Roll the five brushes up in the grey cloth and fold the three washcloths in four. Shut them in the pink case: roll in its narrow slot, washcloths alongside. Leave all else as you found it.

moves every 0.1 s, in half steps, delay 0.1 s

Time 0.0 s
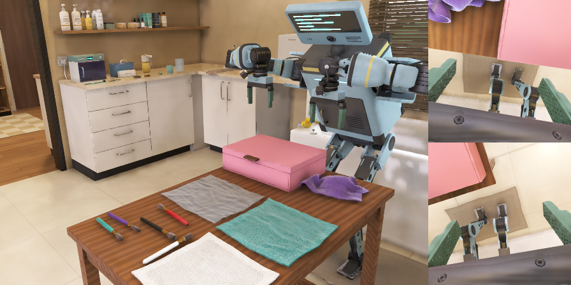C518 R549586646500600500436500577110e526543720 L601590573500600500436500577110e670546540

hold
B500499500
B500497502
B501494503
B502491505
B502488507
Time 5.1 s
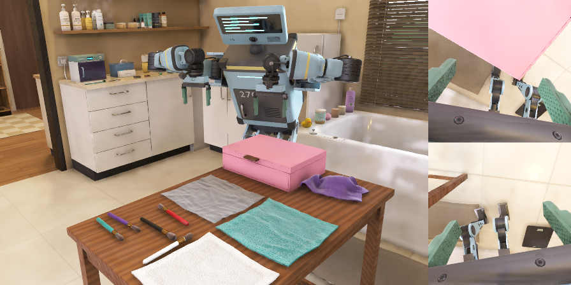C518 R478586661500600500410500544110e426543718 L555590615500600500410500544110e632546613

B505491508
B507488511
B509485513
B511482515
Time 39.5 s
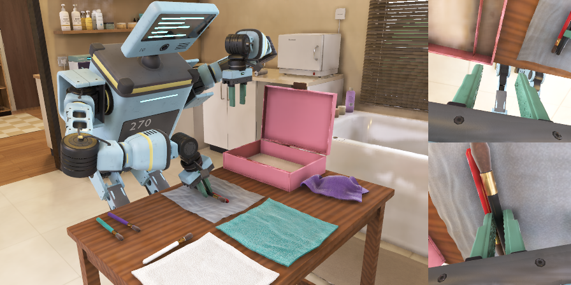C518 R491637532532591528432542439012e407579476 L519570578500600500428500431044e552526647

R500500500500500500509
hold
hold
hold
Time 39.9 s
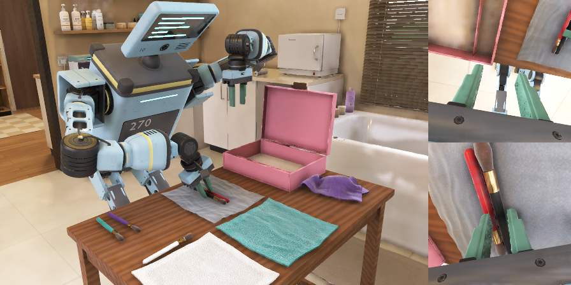C518 R491637532532591528432542440021e407579476 L519570578500600500428500431044e552526647

hold
R495482497
R490464490500500500503
R483456483499498502500
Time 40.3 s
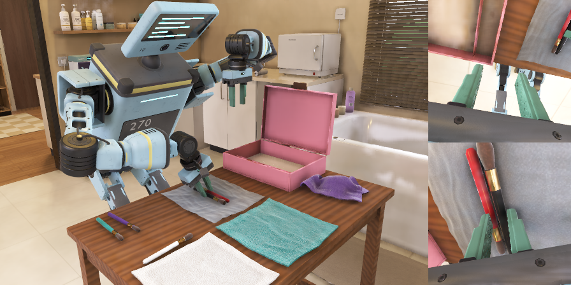C518 R490634531532591528432542439021e407579476 L520570578500600500428500431044e552526647

R474458477497498505504
R463464472493498507500
R452470467492498509503
R443474466492496509500
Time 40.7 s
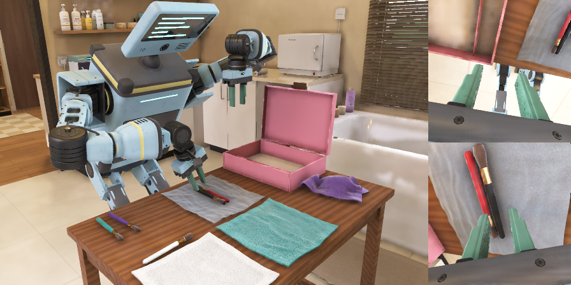C518 R483626526528593525432537437029e402573474 L520570578500600500428500431044e552526647

R437478464490496510500
R432482461490496510500e444470490
R431486459490496510504e440472492
R430490461490496510500e442478496
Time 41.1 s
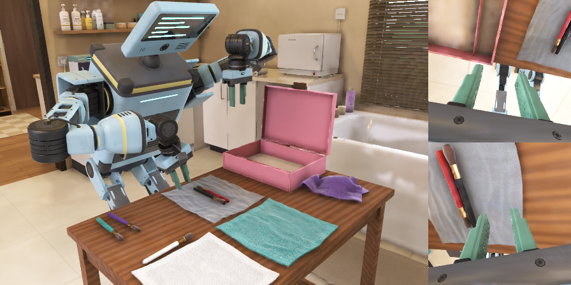C518 R470621517521596519431528433033e391567471 L520570578500600500428500431044e552526647

R431494462490498510500
R432498461492498512500
R432502461493496510500
R429506458492496509500
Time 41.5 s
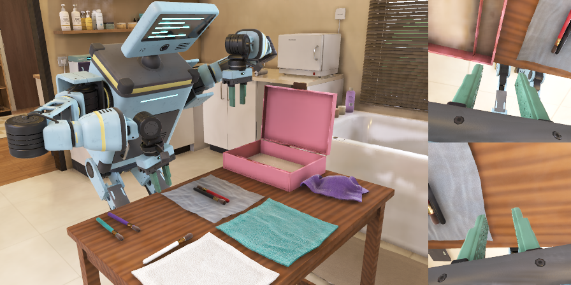C518 R455620509513598513431518430033e378563471 L519570578500600500428500431044e552526647

R424510455492498509500
R423516454492498509500
R424520455492498509500e428494520
R432524458492498509500e442496521
